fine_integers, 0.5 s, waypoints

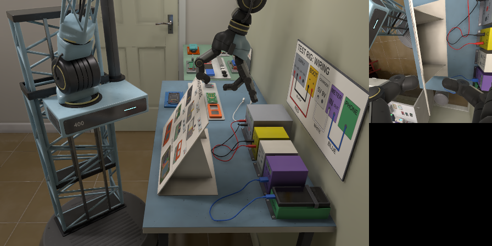R 496 296 305, -17 -25 -95, 68 67 -29, 44, tips 0 -35 158, 30 125 157, 0 33 160, -30 124 157. Base. Camera 1170 -339 683, -70 53 -49, 60 80 1
49600,29551,30491,-11719,-28091,4563,4375,0,-3454,15767,3034,12467,15695,0,3251,16007,-3034,12443,15706,0,0,0

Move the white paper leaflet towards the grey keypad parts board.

45070,30342,29284,-9006,-27716,6857,4400,0,-3466,15760,3034,12506,15631,0,3257,15998,-3034,12410,15751,11,0,6
